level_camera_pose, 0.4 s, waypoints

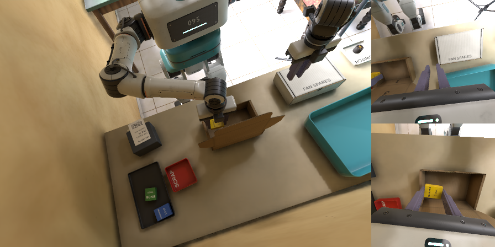R 1 743 282, -1 100 0, 98 1 20, 54. L 292 641 414, 0 100 1, 96 0 29, 22. Base. Camera 846, -16 92 36, 99 17 0
R500686321499600500598501520054 L573660354500600501596500529022 B500500500

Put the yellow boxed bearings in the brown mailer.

R520692326500600500596500528052 L573660354499600501596500529022
